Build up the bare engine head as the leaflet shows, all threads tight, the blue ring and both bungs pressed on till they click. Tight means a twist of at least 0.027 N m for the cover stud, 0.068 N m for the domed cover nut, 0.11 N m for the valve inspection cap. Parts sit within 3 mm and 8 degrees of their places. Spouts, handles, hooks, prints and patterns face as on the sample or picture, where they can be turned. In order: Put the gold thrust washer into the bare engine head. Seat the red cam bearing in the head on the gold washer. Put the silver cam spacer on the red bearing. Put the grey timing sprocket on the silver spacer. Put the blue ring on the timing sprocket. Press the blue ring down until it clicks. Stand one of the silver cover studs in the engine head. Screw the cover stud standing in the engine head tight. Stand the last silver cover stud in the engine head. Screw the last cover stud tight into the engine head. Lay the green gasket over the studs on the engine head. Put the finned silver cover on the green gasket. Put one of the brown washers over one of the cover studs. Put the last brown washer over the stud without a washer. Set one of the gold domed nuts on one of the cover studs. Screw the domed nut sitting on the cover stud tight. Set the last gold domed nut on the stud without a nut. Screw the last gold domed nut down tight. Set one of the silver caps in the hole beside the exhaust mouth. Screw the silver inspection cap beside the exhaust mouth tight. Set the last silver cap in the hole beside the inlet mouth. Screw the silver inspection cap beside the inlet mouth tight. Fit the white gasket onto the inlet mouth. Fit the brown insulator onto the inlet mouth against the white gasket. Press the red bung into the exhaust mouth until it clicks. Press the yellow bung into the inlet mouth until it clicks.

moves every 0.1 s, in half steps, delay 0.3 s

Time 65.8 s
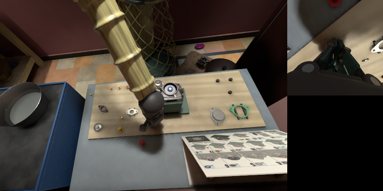C561 R496660302499600500435499576004e458507365

R508388509501520538500e576428527
R508378509502526549500e594434528
R512374510500526554500e612446529
R514374510497526558500e630456534
R516376511493526558500
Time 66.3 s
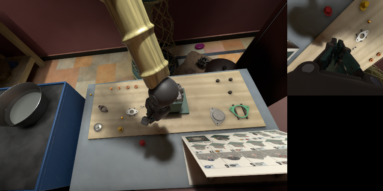C561 R497639302478598502446487583004e468493371

R517378511491524558500
R517380511489522557500
R526392518489520557500
R540402528487520559500
R560430545485518558500
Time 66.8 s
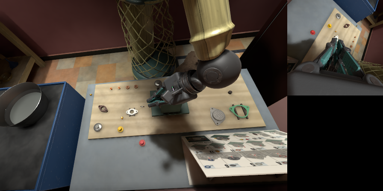C561 R501605305434575507478473594004e500480381

R575466558483514557500
R575514562480510559500
R568552558481508557500
R559580555483506551500
R552592555486504542500e599638523
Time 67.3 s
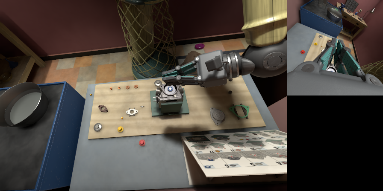C561 R515587316407535511506483598004e536485393

R541592552492502527500e578618525
R528586546496502513500e549590517
R515566534
R504544520
R500520508
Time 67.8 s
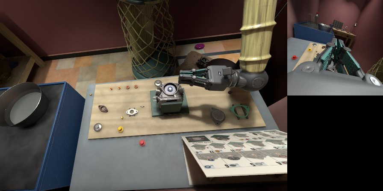C561 R529609330401500513513499599004e565517401

hold
hold
hold
R499502502
R499506502
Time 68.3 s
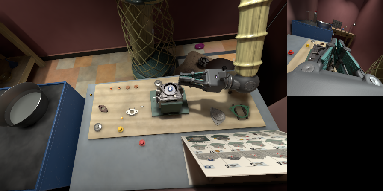C561 R530618334401499513513500599004e568525401

R500510500
R500512500
R500510500
R500508500
hold
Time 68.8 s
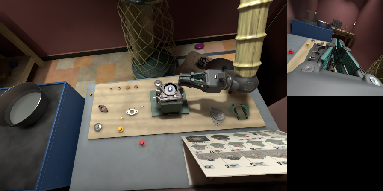C561 R530619334401499513513500599004e568526401

hold
R499500502
R499498502
R499496502
hold
hold
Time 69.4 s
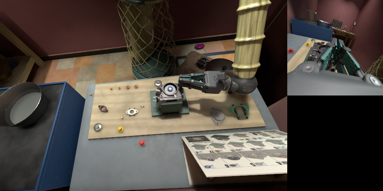C561 R530621334401499513513500599004e568528401

R499496502499500502514
hold
hold
hold
R504498499501500498500
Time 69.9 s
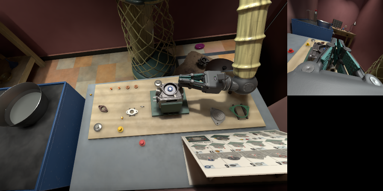C561 R530620334401499513513500599009e568527401

R508496500501500496500
R515494500508498488500
R521496500516498474500
R518496501523496459500
R511498505528492448500
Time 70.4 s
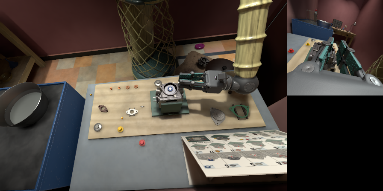C561 R531620334401500513513500599020e568527401

R502498509531490445500
R493496508531486445500
R489494507529482444500
R489492507527478443500
R488492505525476445500
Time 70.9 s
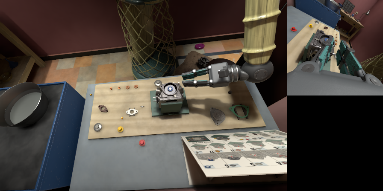C561 R534619334407535511502474597020e556506397

R488490505523474444500
R490490505518472445500
R491488503516468446500
R489490503514466448500
R489492503510464447500e334470484
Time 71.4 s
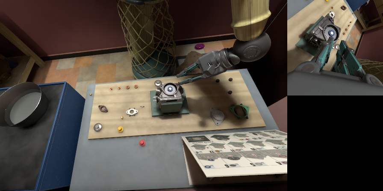C561 R531618336434574508464459584020e525480390

R489496503505464447500e333486486
R491502503503464449500e334506484
R493508502502470459500e358520485
R496510501500478471500
R500506500499488483500
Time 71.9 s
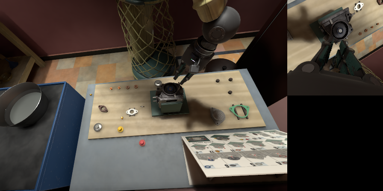C561 R528616337476597502423480561020e482469386

hold
hold
R501500502
hold
R500504500
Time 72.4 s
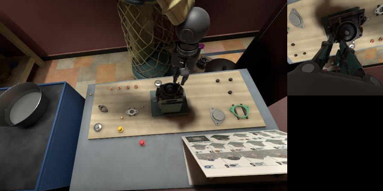C561 R527618337500600500411500546020e458473383

R500510500
R499516502
R499518502
R500514500
hold
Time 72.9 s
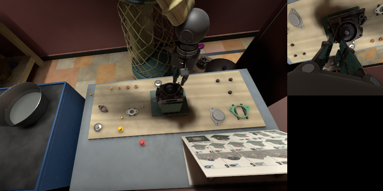C561 R527619337499600500411499546020e459474383

hold
hold
hold
R501500502
hold
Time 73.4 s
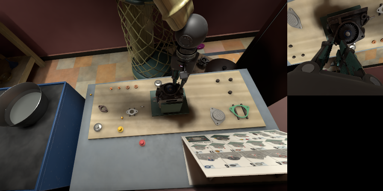C561 R527622337499600500411499546020e460475382

hold
hold
R499498502500500500480
hold
R501498502
hold
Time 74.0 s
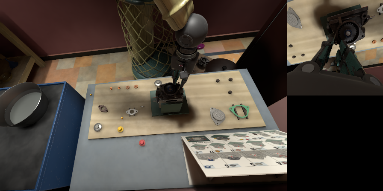C561 R527622337499600500411499546020e460475382

hold
hold
R501500502500510500500
R502500501500530500500
R504498499500556500500
R506498495499580502500
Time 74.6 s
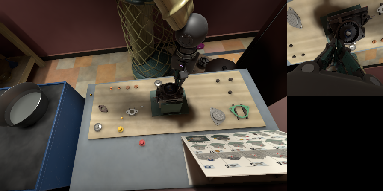C561 R527622337500600500412500547004e460475382

R506500493499594502500
R504498493500600500500
R502498492500600500500e577474521
R500500492499600502500e580476524
R500500494499590504500e561486518
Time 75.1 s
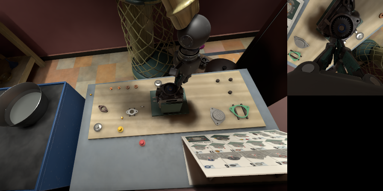C561 R529622335500600500459499591004e471470384

R499498496498568501500e529494509
R499498498500542500500
R500498500500518500500
hold
R499498502
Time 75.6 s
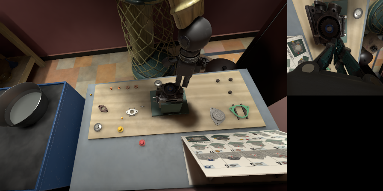C561 R529622333500600500535500594004e486466388

hold
R499498502500500500510
R499498502500500500507
hold
hold
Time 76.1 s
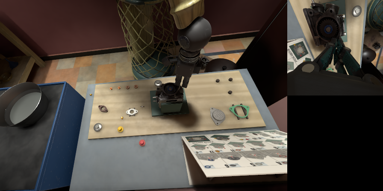C561 R529622333500600500539500592004e487466389

R501500502500488500500
R503500505500464500500
R502500507500436500500
R499500510500410500500
R498500512500394500500
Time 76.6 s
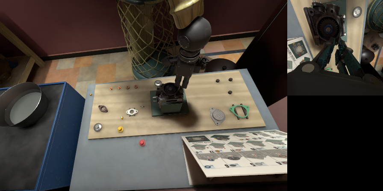C561 R529622333500600500533500595013e486466389

R497498511500388500500
R495498509500388500500
R493500508500388500500e424536482
R491500508500388500500
R491498508500388500500
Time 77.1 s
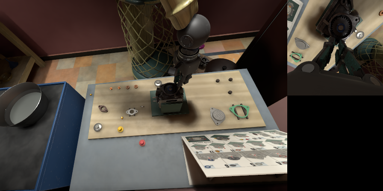C561 R528622336499600500445500584013e469471384

R488500505500388500500
R487500500500388500500
R490500499500390500500e443544489
R492498498500390500500e450542491
R493498496500392500500e455544491
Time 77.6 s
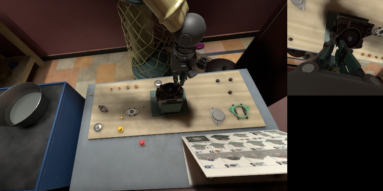C561 R526622337499600500400499493013e448483379

R493498494500396500500
R494500492500398500500
R497502491500398500500
R500500492500398500500
R502498492500398500500
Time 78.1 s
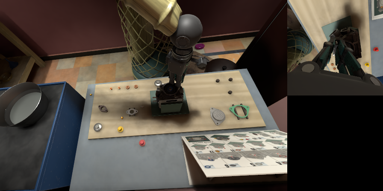C561 R523622336500600500453500412013e434495376

R502498492500398500500
R505500491500398500500
R507500492500398500500e497516495
R508500494500398500500
R509498497498396499500
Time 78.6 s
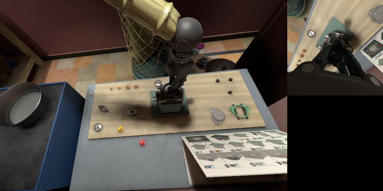C561 R523622333499600500545501411013e427505374

R511498499498398499500e486544492
R510500501500398500500e486544492
R508500500500398500500e495526494
R512498502500398500500e501510496
R513498506500400500500
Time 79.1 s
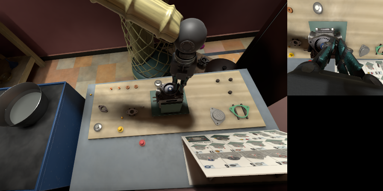C561 R526622332499600500599501486013e425512373

R510498507500416500500
R507498506500438500500
R501498502500466500500
R499500502
hold
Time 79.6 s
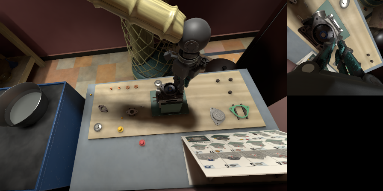C561 R528622332499600500575500566013e425516371

hold
R501498502500500500487
hold
hold
hold
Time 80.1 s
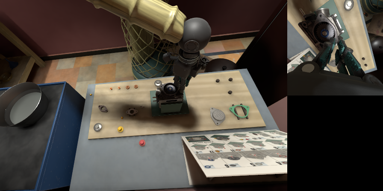C561 R528622332499600500568500573013e425517371

R500498500498504499500
R498498499498522499500
R497500497500546500500
R495500496500572500500
R493500496499592502500
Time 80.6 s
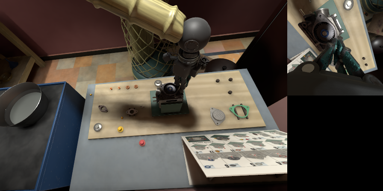C561 R528622332500600500570500571004e425517371

R490500497499602502500
R490500499500604500500
R489500501500602500500
R489500503499602502500
R490500505499602502500e508468507
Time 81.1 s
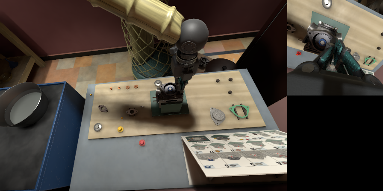C561 R526622331500600500600500501004e425515372

R491500508499604502500
R491500508499604502500
R493500510499602502500
R495500511502602501500
R497500511502602501500
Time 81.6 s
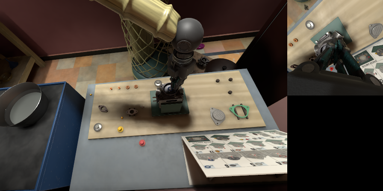C561 R524622333500600500558500418004e425510373

R498500512501604502500
R500498513501602502500
R503500511499602502500
R505500512500604500500
R505500510502604501500e536458505
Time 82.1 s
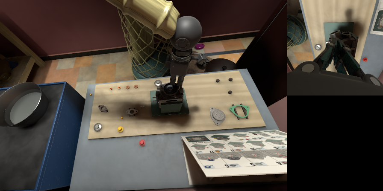C561 R524622335500600500465500406004e427505375

R508498509502602501500e544456505
R508500507501604502500e546458505
R509500505499606502500e548460506
R510500503500608500500e552456509
R510500501500608500500
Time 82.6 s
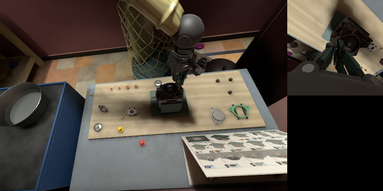C561 R525622337500600500403500475004e435494376

R509500498502608501500
R507500496500608500500
R506500495499608502500
R506500493499608502500
R504500493499602502500e578458519
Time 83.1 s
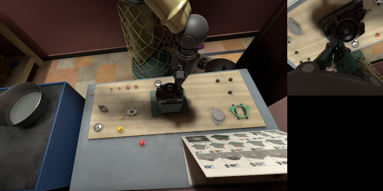C561 R528622336500600500428500569004e449484378

R502500494500584500500e575462520
R501500496500560500500
R501500498498530501500
R502500501
hold
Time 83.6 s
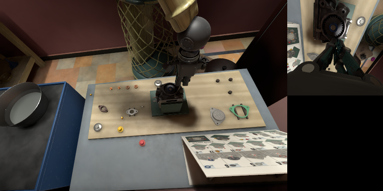C561 R529622334500600501509499600004e467473382

hold
R499498502500500500510
R501498502500500500507
hold
hold
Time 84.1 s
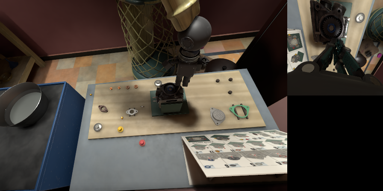C561 R529622334499600500517500599005e472471384

R500500500500494500500
R499500502500474500500
R500500506500450500500
R499498510500422500500
R497498511500400500500
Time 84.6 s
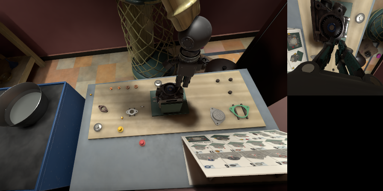C561 R529622334499600500512500599013e471471384

R495500511500392500500
R495500509500392500500
R493500508500392500500
R491498508500392500500
R490498505500392500500
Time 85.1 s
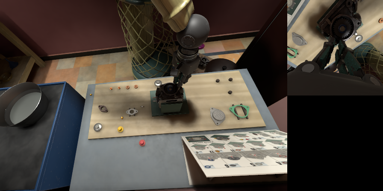C561 R528622336499600500435500576013e456479380

R489500501500392500500
R490500499500394500500e456540493
R492500498500396500500
R492498498500396500500
R493500496500396500500
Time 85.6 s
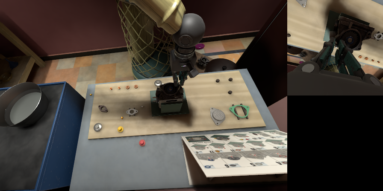C561 R525622337500600500401499485013e439491376

R494500492500396500500
R496500493499396502500
R498500493499398502500
R500498492500400500500
R500498492500400500500
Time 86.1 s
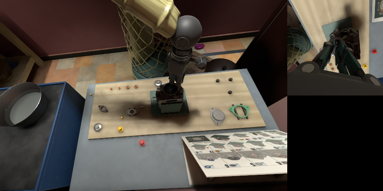C561 R523622335500600500458500409013e429502375

R503498490500400500500e485534494
R505500491500400500500
R506500493500398500500
R507500496500406500500
R509498498500424500500
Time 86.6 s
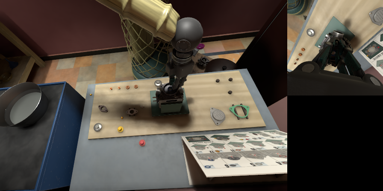C561 R523622333499600500549500413013e425510374

R506498500500448500500
R502498501500474500500
R500500500
hold
hold
